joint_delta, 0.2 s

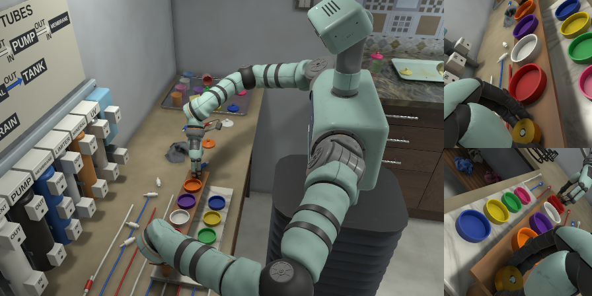R joints 67 42 -67 97 112 -65 -18, 429 -17 955, 0 0 -100, -9 100 0, 25, tips 13 20 105, 20 58 106, 6 58 106. L joints 31 82 -39 103 124 -58 -31, 431 335 955, 0 0 -100, -48 88 0, 25, tips 13 -20 104, 20 -58 105, 5 -58 106. Torso joints 308. Base. Camera 174 883 1727, 15 -79 -59, -98 -19 0

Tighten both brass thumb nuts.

R501501498504493502506486t500508498i499496499m499496498 L500500500500500500500476t502476491i498509497m499510495 B500500500
